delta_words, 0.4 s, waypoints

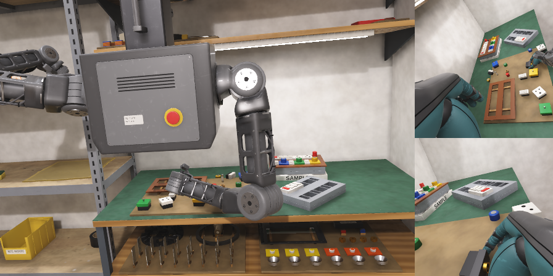R 7 514 1256, 20 67 71, 96 -1 -27, 23, tips 15 20 124, 16 74 126, 7 43 72, -10 40 64. L -488 119 1311, -1 100 1, -92 0 -40, 96, tips 15 12 123, 21 -106 124, 4 -106 125, -13 -107 122. Base. Camera 538, -2 21 98, 100 8 0

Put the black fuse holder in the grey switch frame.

R right 13 up 35 away 4 tipnear 3 ccw 4 tipleft 1 close 15t502525493i503475493m500500495r500500496 L right 0 B500499500
